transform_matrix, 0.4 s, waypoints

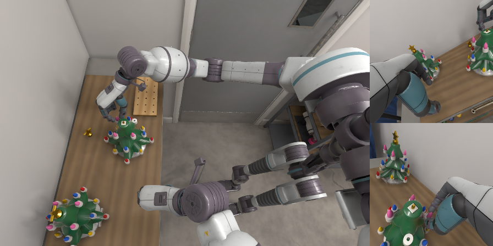R 769 -261 214, -6 19 -98, 95 31 0, 6, tips 21 39 153, 24 75 155, 9 56 79. L 621 83 275, 0 -7 -100, -100 9 0, 30, tips 22 -23 153, 22 -93 155, 9 -54 93. Base. Camera 614 178 995, -14 -44 -88, -99 12 10
right matrix: -0.303 0.951 -0.060 0.769 0.931 0.309 0.194 -0.261 0.203 0.003 -0.979 0.214; gripper: 0.006; thumb: 0.021 0.039 0.153; index: 0.024 0.075 0.155; middle: 0.009 0.056 0.079
left matrix: -0.087 -0.996 -0.002 0.621 -0.994 0.087 -0.072 0.083 0.072 -0.005 -0.997 0.275; gripper: 0.030; thumb: 0.022 -0.023 0.153; index: 0.022 -0.093 0.155; middle: 0.009 -0.054 0.093
base: 0.000 0.000 0.000

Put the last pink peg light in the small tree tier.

right matrix: -0.258 0.965 -0.050 0.760 0.942 0.263 0.210 -0.277 0.216 0.007 -0.976 0.242; index: 0.023 0.077 0.155; middle: 0.009 0.054 0.088
